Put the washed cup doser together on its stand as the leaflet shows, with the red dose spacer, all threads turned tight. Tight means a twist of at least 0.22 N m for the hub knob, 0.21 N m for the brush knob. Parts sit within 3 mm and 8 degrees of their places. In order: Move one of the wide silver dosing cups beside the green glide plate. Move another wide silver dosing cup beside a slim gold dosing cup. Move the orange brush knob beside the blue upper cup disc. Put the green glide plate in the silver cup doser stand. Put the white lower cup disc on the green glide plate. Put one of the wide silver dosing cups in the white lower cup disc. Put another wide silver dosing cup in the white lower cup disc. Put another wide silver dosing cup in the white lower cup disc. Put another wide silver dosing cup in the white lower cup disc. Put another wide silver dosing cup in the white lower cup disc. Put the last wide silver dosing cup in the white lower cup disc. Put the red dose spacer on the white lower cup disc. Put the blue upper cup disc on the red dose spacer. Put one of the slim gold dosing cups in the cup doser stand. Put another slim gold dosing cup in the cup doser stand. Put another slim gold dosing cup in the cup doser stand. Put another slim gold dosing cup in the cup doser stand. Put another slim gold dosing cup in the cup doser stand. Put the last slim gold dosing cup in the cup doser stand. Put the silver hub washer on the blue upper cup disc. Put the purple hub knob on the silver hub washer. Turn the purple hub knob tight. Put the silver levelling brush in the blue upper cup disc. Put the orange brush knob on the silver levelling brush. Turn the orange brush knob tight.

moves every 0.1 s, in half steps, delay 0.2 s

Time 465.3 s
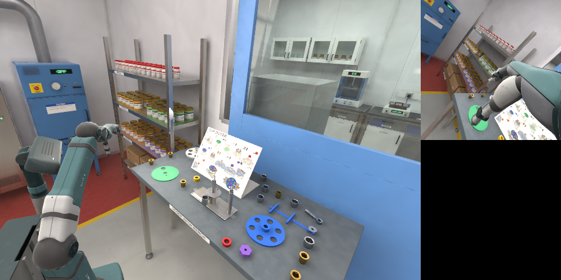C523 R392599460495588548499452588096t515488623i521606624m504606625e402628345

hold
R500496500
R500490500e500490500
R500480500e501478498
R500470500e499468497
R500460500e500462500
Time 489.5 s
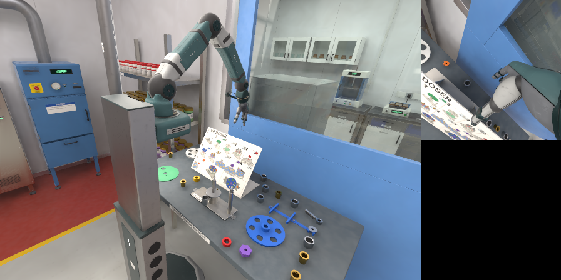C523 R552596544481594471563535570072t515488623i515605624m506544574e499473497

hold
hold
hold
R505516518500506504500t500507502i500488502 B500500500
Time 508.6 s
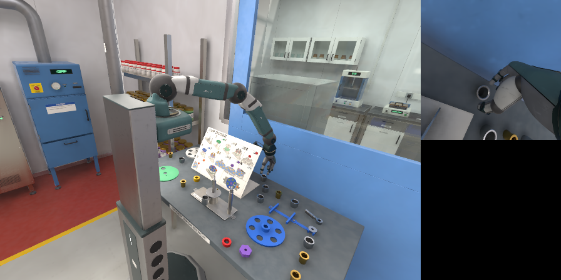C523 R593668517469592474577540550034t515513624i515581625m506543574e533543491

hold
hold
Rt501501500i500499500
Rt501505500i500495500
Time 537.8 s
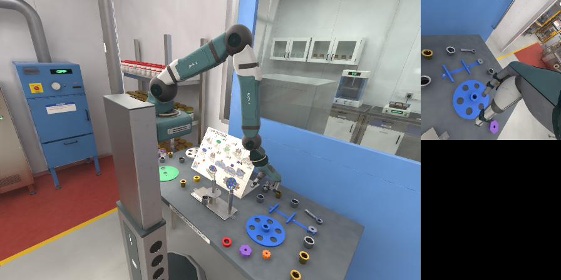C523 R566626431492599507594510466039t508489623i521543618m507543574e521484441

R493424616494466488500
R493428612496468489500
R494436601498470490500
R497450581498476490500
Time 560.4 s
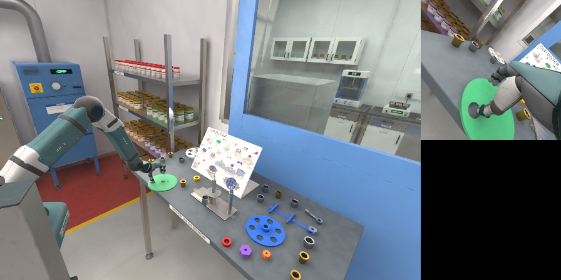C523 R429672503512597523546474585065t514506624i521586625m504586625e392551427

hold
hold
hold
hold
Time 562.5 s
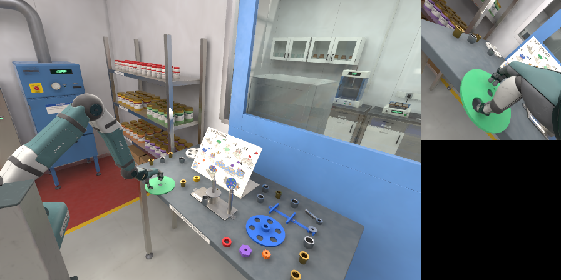C523 R429675487514596522551474582062t515509625i521586625m504586625e395549424

R532500471498508499500t500499499
R521500483
R507498494500502500500
R497484505500500500500t499499500
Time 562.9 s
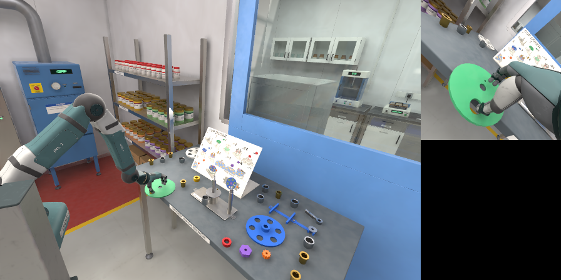C523 R436675479515596521557474578062t516508625i521586625m504586625e398548420

R494470513500498500500
R495460511t499500500
R497462505t500501500
R499476502
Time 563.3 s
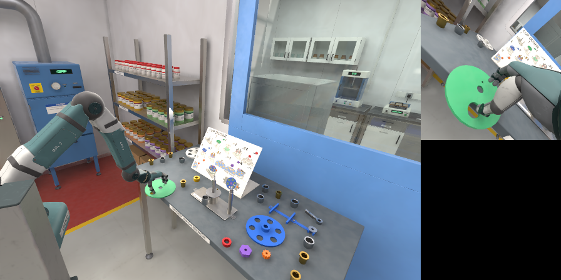C523 R436671479515597521557474578063t515507624i521586625m504586625e396544418

hold
hold
hold
hold
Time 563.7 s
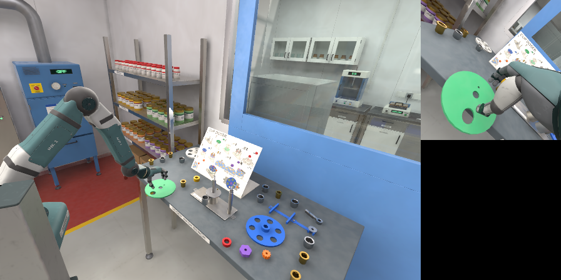C523 R436667480515597521556474578063t515508624i521586625m504586625e395542416

R495484478500502500500t500506500i500495500m500495500
R491468454503506504500
R482454430511522514500t500505500i500495500m500495500
R479454419521538530500t500504500i500495500m500495500
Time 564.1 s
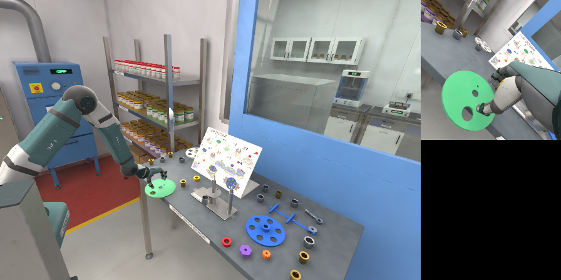C523 R435664477515597521557474578057t515510624i521583625m504583625e395541415

R481476442537554548500t500504500i500495500m500495500
R484502473549566561500t500501500i500499500m499500500
R486520491554568568500t500505500i500497500m500499500
R486522493556568569500t500502500i500499500m500499500
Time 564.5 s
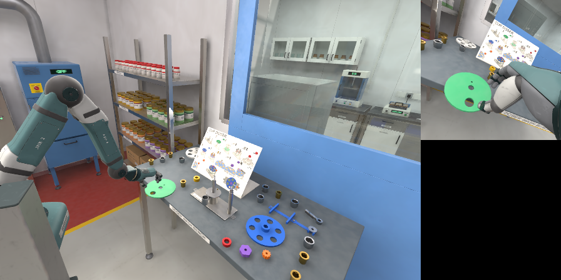C523 R430657464499592539584479550046t515516624i521577625m504577625e391532405

R483524490558568569500t500503500i500497500
R480524491559568572500t500499500i500501500
R478524494558566574500t500499500i500501500
R476524495557564576500i500501500
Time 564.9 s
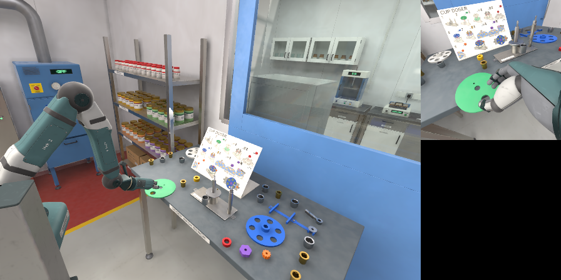C523 R426661464489558581597524496042t515518624i521575625m504576625e396539412

R476524495555562575500
R473524496554562577500
R471524500553560580500
R471526501551558579500
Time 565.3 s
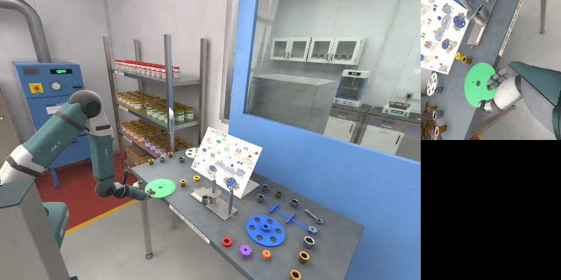C523 R422664464506523597568571479044t515517624i521576625m504576625e397545418

R471538501539544563500
R472554502526528543500
R481562502514514522500
R493556501
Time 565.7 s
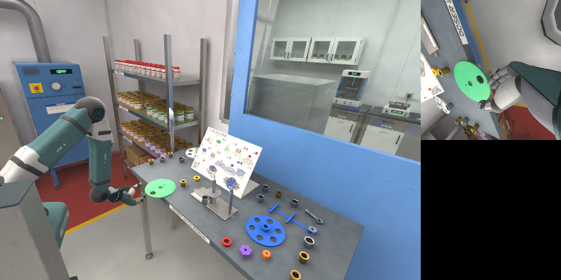C523 R416672464538501593514599493044t515517624i521576625m504576625e395556429

R497532501499500502500
R498510499
hold
R500500500
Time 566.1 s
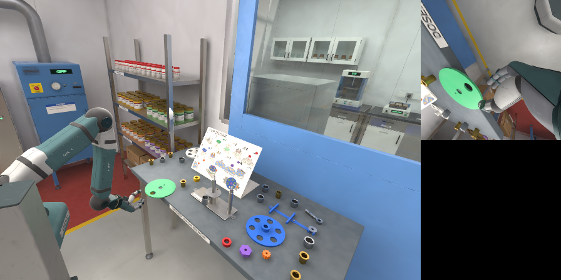C523 R416680464540501592511599495044t515517624i521576625m504576625e396564434

hold
hold
R507500519t500505500i500495500m500495500
R516500536500498500500
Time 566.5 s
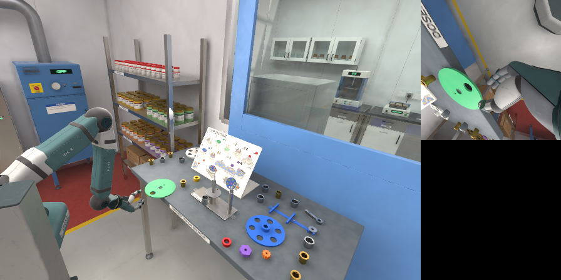C523 R416680464540501592511599494044t515517624i521576625m504576625e396564434

R520500547i500495500m500495500
R519500549t500504500i500495500m500495500
R518498546500498500500t500504500i500495500m500495500
R514498540t500504500i500495500m500495500
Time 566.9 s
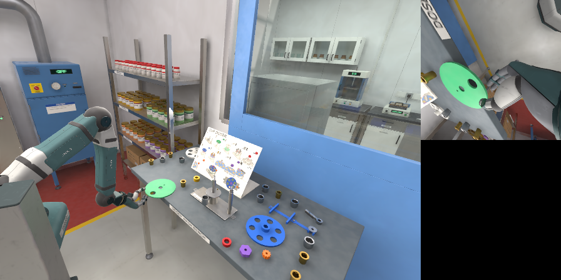C523 R419680473539501592511599494033t515522624i521570625m504570625e395563433

R509500524t500504500i500495500m500495500
Rt500504500i500495500m500495500
Rt500504500i500495500m500495500
Rt500504500i500495500m500495500
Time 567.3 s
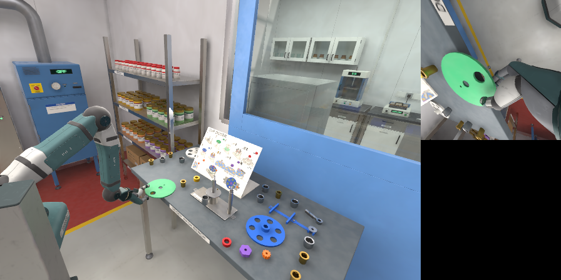C523 R421680479538501592511599495023t515526624i521565625m504564625e395563434

Rt500504500i500495500m500495500
Rt500505500i500495500m500495500
Rt500505500i500494500m500495500
Rt500505500i500494500m500495500
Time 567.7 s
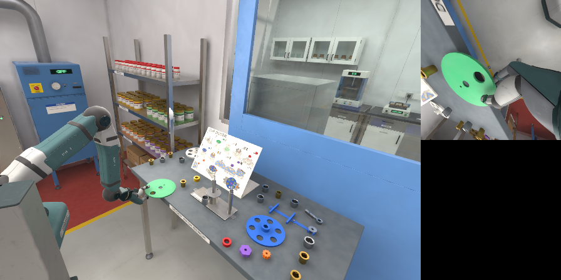C523 R421680479538501592511599494012t516531624i521559626m504558625e395563434

Rt499505500i500499499m500495500
Rt499505500i500501499m500496500
Rt500507498i499492498m500498499
R500496500t503522491i498481493m500492495
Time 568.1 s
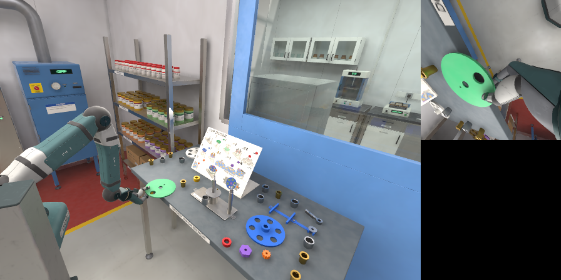C523 R421680479538501592511599494003t515536625i521556626m504553626e395563434

R500476500t505534481i498472486m501487491
R500456500t506538478i499471484m501486492
R500448500t506538478i501471484
R500450500t503538478
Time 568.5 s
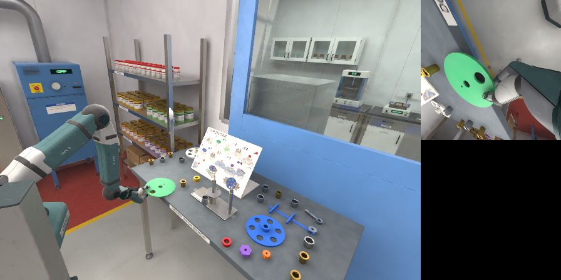C523 R421676479538501592511599494000t517538624i520553626m506551624e394558431

R500468500m500489494
hold
hold
hold
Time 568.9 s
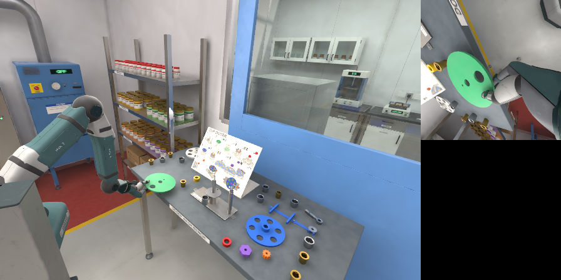C523 R421669479538501592511599494000t518538624i521553626m505550624e392551428

R510474498501502498500
R520444494501504498500
R538416489501508498500
R555398486501510498500t501538478
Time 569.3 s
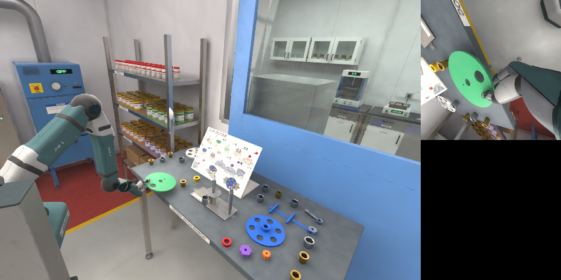C523 R423663478539501592511599494000t518538624i521553626m505550624e391547424

R576394481500514496500
R593404478501516494500
R610420475501520494500
R622438472499520493500
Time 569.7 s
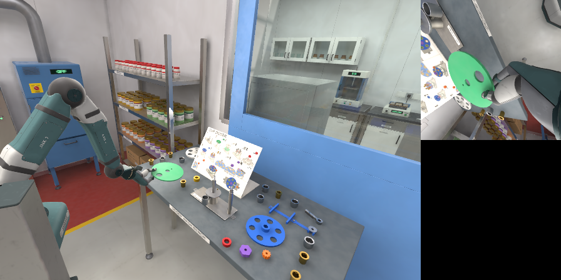C523 R435645475547500588512599493000t518538624i521553626m505550624e388534411

R630456469498520490500
R633466466498520490500t500538478m500490494
R637472463498520490500
R637476463498518490500
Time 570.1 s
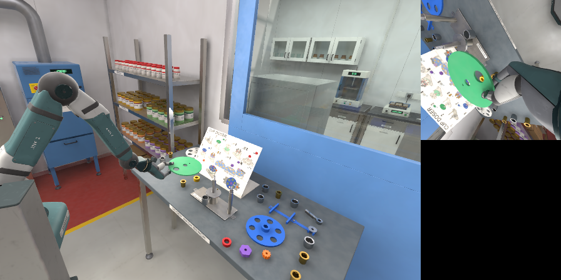C523 R464632469560498580517598490000t518538624i521553626m503550624e392530399

R627490465497516492500
R612508469497514492500
R575530478t499538478m503491495
R535544488
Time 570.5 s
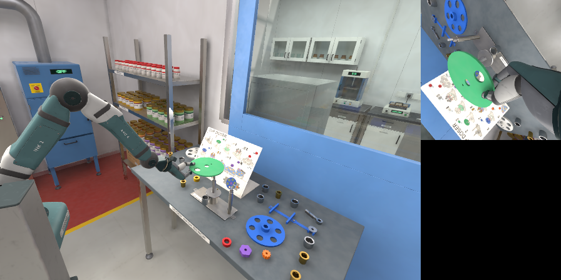C523 R488629463567497574520597486000t518538624i521553626m502549624e399533398

R510532494
R503512495
R502502496501500498500
hold
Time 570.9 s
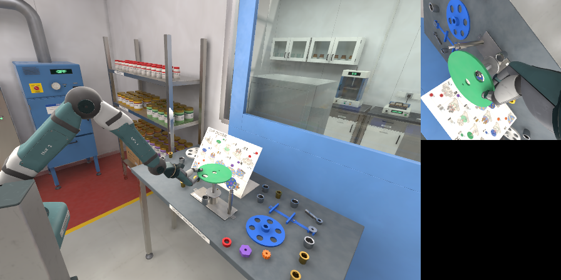C523 R495635461569496572521596485000t518538624i521553626m504550624e407539400

Rt498538478
hold
R501502498
R500506500503502499500
R500518500
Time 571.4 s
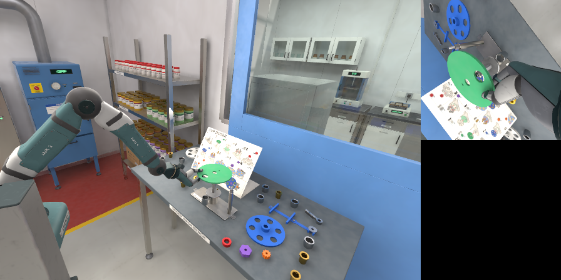C523 R495635461569495572522596485000t518538624i521553626m504550624e407539400

R500530500
R501534498t497538478m501491495
R501536498
R501538498
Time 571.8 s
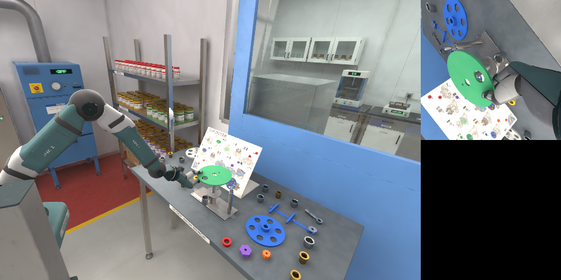C523 R495639461570495571522597486000t518538624i521553626m504550624e409542401

R500538500
R498544499
R498552499
R501556498
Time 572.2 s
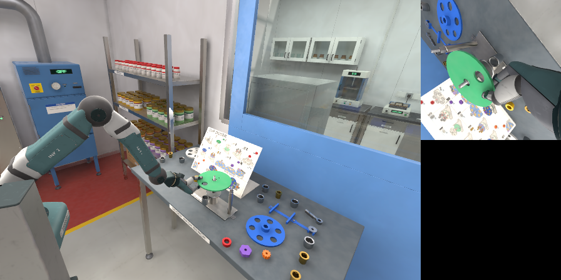C523 R495648461570495571522597486000t517538624i521553626m505550624e414548405

R501554498
R501544498
R498530499
R498516499
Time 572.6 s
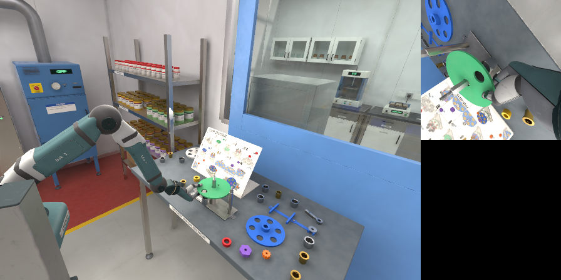C523 R495660461570494571522597486000t517538624i521553626m505550624e419557408

R500506500498500499500t496538478
R501500498
hold
hold
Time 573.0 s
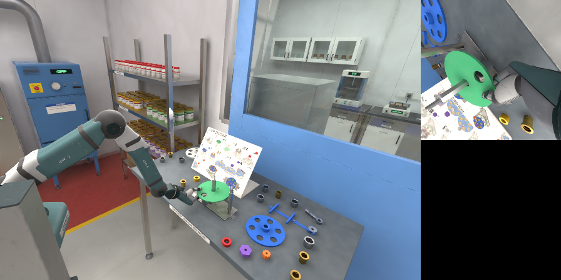C523 R495663461570495572522597486000t517538624i521553626m505551625e420559409

hold
R499498497t494533482i497475487m500492496
R499498493t492526488i498480491m500495498
R500500491t492519492i498484494m500497499
R500500491500502500500t494513495i499488496m500499500
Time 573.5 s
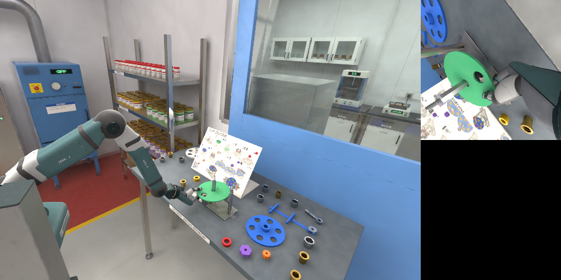C523 R495663460570495572522597486000t516538624i522553626m505551625e420558409

R499500493t496511496i500489496
R499498493t497509496i501490496
R500500491t498508497i499492497
R500500491t498507498i499494498m500499499
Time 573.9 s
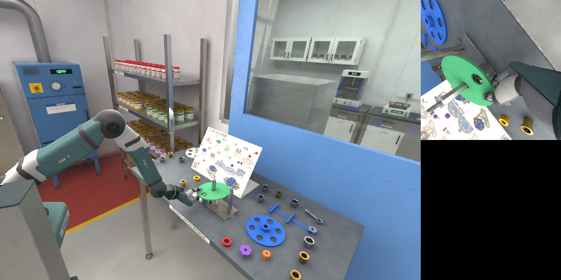C523 R495663459570495571521597486001t515537624i522553626m505553626e420558408

R499500493i499495498
Rt498506498
Rt499506498
hold
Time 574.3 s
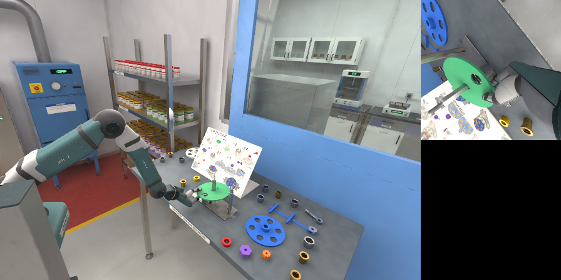C523 R495663458571495571521597485002t515536625i521554626m505552625e420558408

hold
R500500496t499505498
R501500494500502500500
R500498491
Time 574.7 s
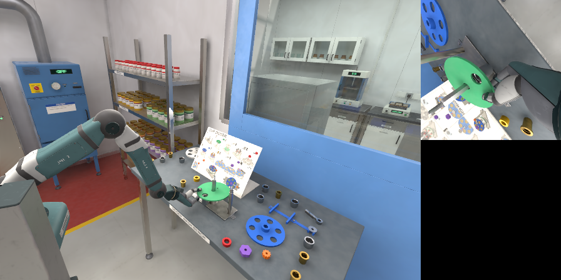C523 R495663458571495571521597485002t515536624i521554626m505552625e420558408

R500498491
R500500491
R500500491501502498500t499505499
hold
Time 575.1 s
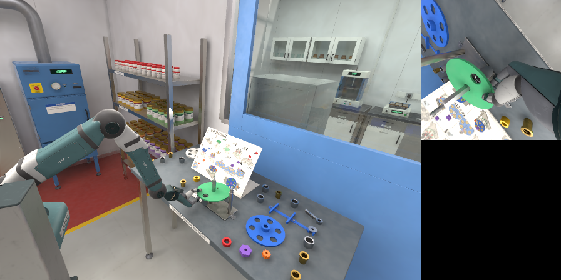C523 R495663456571495570521597485003t515535624i521554626m505552625e420557407

hold
hold
R498500495499500502500t500503499i500497499m499500500
R496500494t500500499i500499500m500499500
R494500490t500498500i500502500m500502500
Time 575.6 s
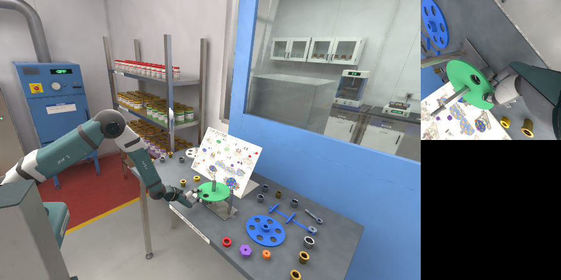C523 R495663456571495570521597485003t515535625i521554626m504552625e420557407

R490498489t500496500i500504500m501505500
R479498479500502500500t500490500i500513499m500513500
R469498468t500492500i500512499
R464500463t501497500i500508499m500508500
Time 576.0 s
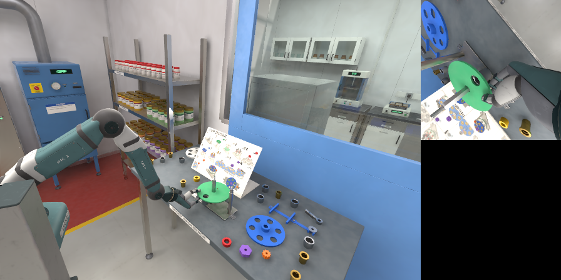C523 R493663453572495569521597485013t514530624i521559626m505558625e420556406

R466500468501502498500i500501500m500503500
R480500482
Rt500501500
Rt500501500
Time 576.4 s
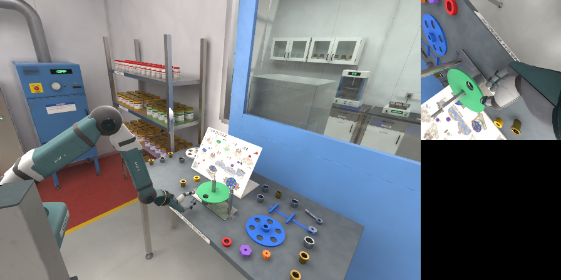C523 R486663447573495569521597485024t515527624i521566626m505565625e419554405

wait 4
R497500501
hold
hold
hold
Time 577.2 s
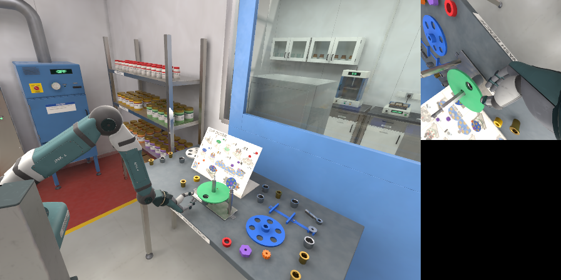C523 R486663447573495569521597485023t515528624i521566626m505565625e419554405

R483488508500496500500
R463474518500494500500
R439458526500488500500
R421446536500484500500
R411438542500482500500
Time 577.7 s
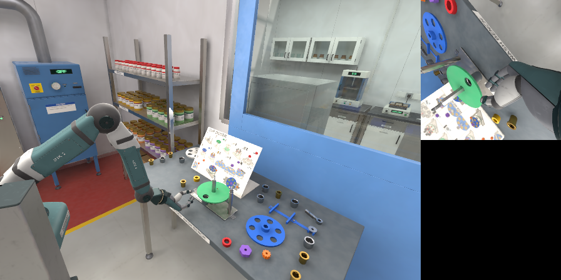C523 R482661449571495570521597486023t515528624i521566626m504565625e416551405

R406436544500480500500
R409438543500480500500
R417444540500482500500
R434456531500486500500
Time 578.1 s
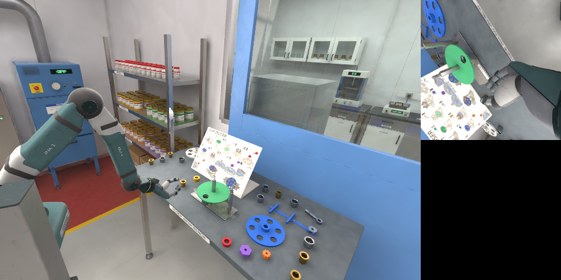C523 R464648457562495578523597488023t515528624i521566626m504565625e403539405

R454470522500490500500
R475486515500494500500
hold
hold
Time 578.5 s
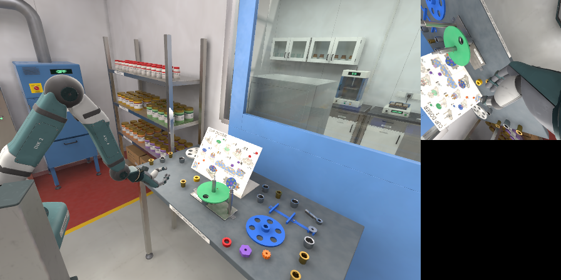C523 R450639463553495584524597490023t515528624i521566626m504565625e392531402

hold
B500500499
B503500493
B507500482
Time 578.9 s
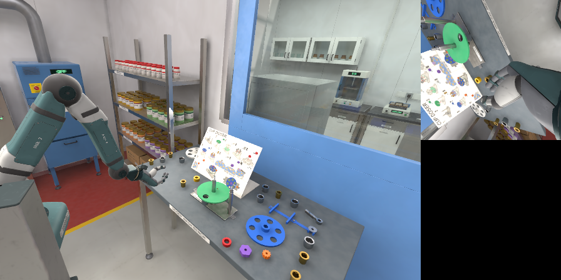C523 R449638464552495585524597491023t515528624i521566626m504565625e391531402

R499500502 B512500469
R500500500 B517499456
B521499445
R502500501 B524499437
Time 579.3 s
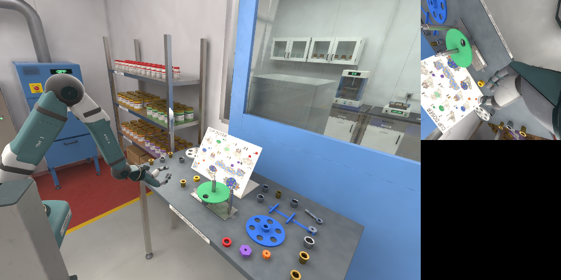C523 R455638462558495582523597489023t515528624i521566626m504565625e393531403

R502500501 B527498430
B529498425
B530498423
B530498423
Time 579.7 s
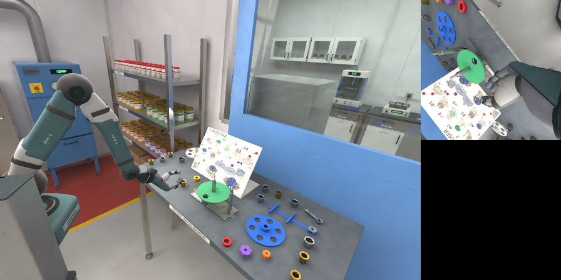C523 R473638451574495567520597484023t515528624i521566626m504565625e401530407

B529498425
R501500498 B528498430
B525498437
B521499446
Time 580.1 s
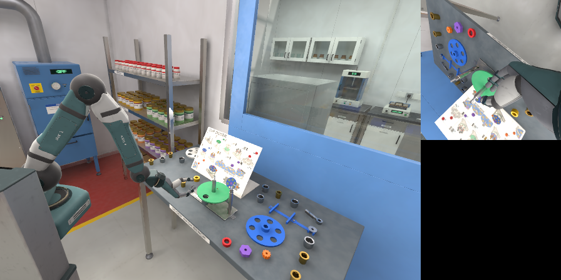C523 R489638436587495549516597480023t515528624i521566626m504565625e408530410

B517499456
B513499468
R499500502 B508499480
B504500495
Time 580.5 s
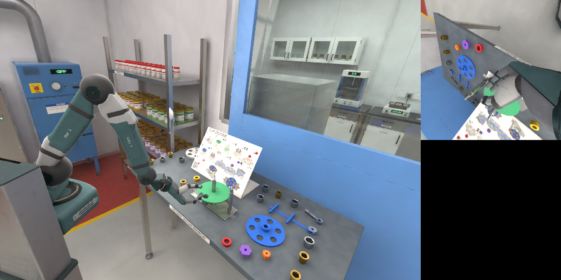C523 R496638426593495537514597478023t515528624i521566626m504565625e413530411

B509500511
B522500528
R501500507 B537501544
B548502558
